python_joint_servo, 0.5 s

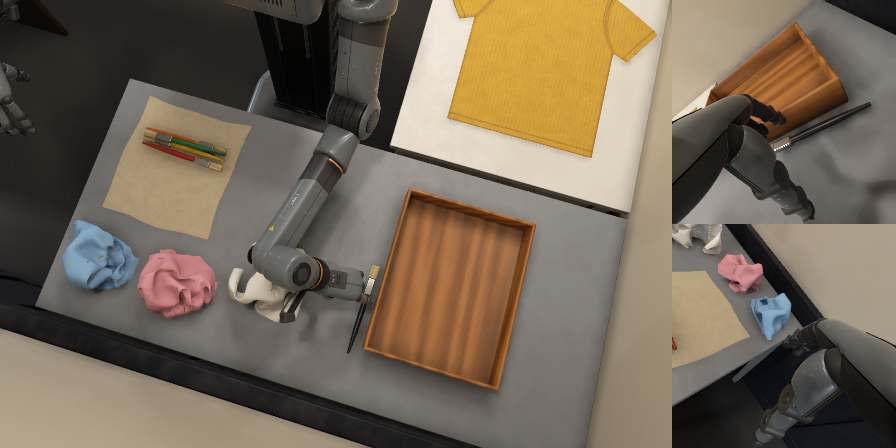R joints -19 39 28 132 64 -85 -17, 407 -409 201, 0 0 -100, 91 42 0, 96, tips 17 -13 122, 29 106 123, 6 107 125, -18 107 121. L joints 26 9 -8 72 -22 -108 106, 572 340 65, 0 1 -100, 18 -98 -1, 71, tips 17 13 122, 29 -105 124, 6 -44 75, -13 -40 66. Torso joints 720. Base. Camera 647 347 1165, -19 -6 -98, -30 95 0
right.servo_j([-0.327, 0.674, 0.485, 2.307, 1.112, -1.486, -0.300])
right.gripper.move(0.096)
right.move_thumb(0.017, -0.013, 0.122)
right.move_index(0.029, 0.106, 0.123)
right.move_middle(0.006, 0.107, 0.125)
right.move_ring(-0.018, 0.107, 0.121)
left.servo_j([0.454, 0.161, -0.147, 1.258, -0.390, -1.888, 1.844])
left.gripper.move(0.071)
left.move_thumb(0.017, 0.013, 0.122)
left.move_index(0.029, -0.105, 0.124)
left.move_middle(0.006, -0.044, 0.075)
left.move_ring(-0.013, -0.040, 0.066)
torso.move(0.720)
base.move(0.000, 0.000, 0.000)

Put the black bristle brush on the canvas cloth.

left.servo_j([0.438, 0.152, -0.154, 1.172, -0.387, -1.796, 1.893])
left.move_thumb(0.017, 0.012, 0.122)
left.move_middle(0.006, -0.044, 0.074)
left.move_ring(-0.013, -0.040, 0.067)
